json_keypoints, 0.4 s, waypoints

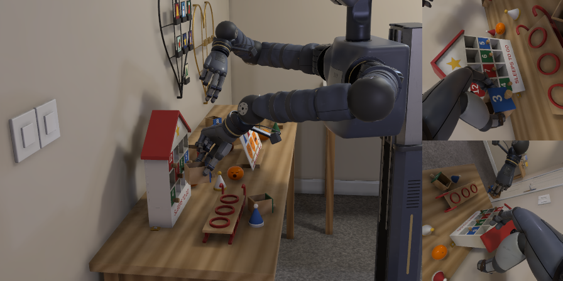R 487 -99 312, 42 0 -91, 0 100 0, 73, tips 15 3 125, 24 90 126, 6 91 126, -10 41 66, -21 39 59. L 533 231 187, 60 15 -79, -17 98 5, 45, tips 15 -14 124, 23 -74 126, 6 -74 126, -10 -43 56, -22 -41 51. Base. Camera 593 1575 667, -6 -96 -29, -100 7 -4
{"right": {"points": [436.7, -98.5, 421.0, 487.4, -145.0, 312.3, 487.5, -52.2, 312.3], "thumb": [14.8, 2.7, 124.6], "index": [24.0, 90.3, 125.6], "middle": [6.1, 90.8, 125.8], "ring": [-9.8, 40.7, 66.2], "little": [-21.5, 39.3, 59.2]}, "left": {"points": [461.5, 213.6, 281.6, 527.3, 263.3, 188.5, 538.5, 199.1, 185.0], "thumb": [15.0, -14.1, 124.3], "index": [23.3, -74.5, 125.6], "middle": [5.9, -74.3, 125.5], "ring": [-9.7, -43.2, 55.8], "little": [-21.7, -41.5, 51.3]}, "base": [0.0, 0.0, 0.000]}

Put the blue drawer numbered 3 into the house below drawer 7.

{"right": {"points": [436.7, -98.4, 420.7, 487.5, -145.0, 312.0, 487.6, -52.1, 312.0], "thumb": [14.7, 2.8, 124.6], "index": [23.9, 90.2, 125.6], "middle": [6.2, 90.7, 125.9], "ring": [-9.8, 40.7, 66.3], "little": [-21.3, 39.3, 58.5]}, "left": {"points": [457.7, 155.1, 192.9, 541.6, 159.9, 103.7, 529.1, 111.1, 103.5], "thumb": [15.0, -33.1, 121.3], "index": [22.5, -65.0, 123.4], "middle": [5.6, -64.4, 123.0], "ring": [-9.9, -42.6, 55.8], "little": [-21.0, -40.7, 52.2]}, "base": [-0.1, 0.0, 0.000]}
